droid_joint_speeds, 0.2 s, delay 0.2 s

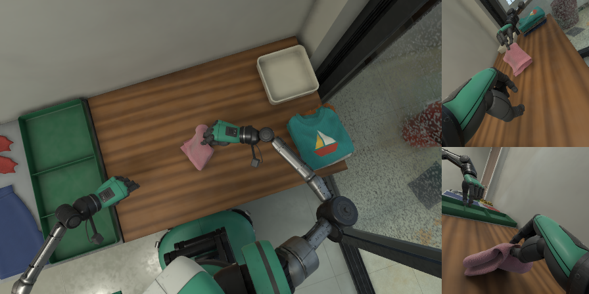R joints 32 65 -32 103 140 -44 -65, 498 -164 121, 9 67 -74, 47 62 63, 0, tips 9 35 125, 18 53 126, 6 45 63, -10 43 56, -22 42 51. L joints 69 77 -67 126 109 -43 -37, 419 130 120, 7 -24 -97, -30 92 -25, 17, tips 15 -24 124, 15 -70 125, 6 -43 74, -10 -40 66, -21 -39 60. Torso joints 203. Base. Camera 301 -155 1164, 16 -5 -99, -32 -95 0

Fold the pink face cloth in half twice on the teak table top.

[-0.04, 0.02, 0.03, -0.01, 0.04, -0.03, -0.04, 1.00, 0.000, 0.000, 0.000, 0.000, 0.000, 0.000, 0.000, 0.000, 0.000, 0.000, 0.000, 0.000, 0.000, 0.000, 0.000, 0.00, 0.00, 0.00, 0.00, 0.00, 0.00, 0.00, 0.82, 0.000, 0.000, 0.000, 0.000, 0.000, 0.000, 0.000, 0.000, 0.000, 0.000, 0.000, 0.000, 0.000, 0.000, 0.000, 0.000, 0.000, 0.000, 0.00]
